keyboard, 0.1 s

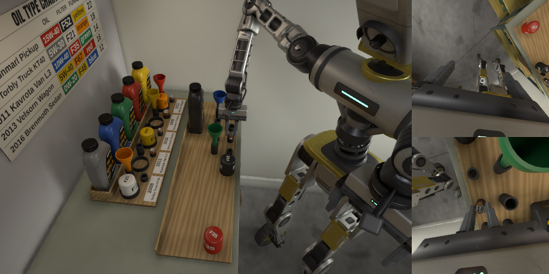R 105 755 811, -1 98 -18, -99 1 12, 23. L 277 458 232, 0 100 0, -50 0 86, 110. Base. Camera 812, 0 69 72, 100 0 0

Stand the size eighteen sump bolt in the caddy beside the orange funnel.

R> q1 x23
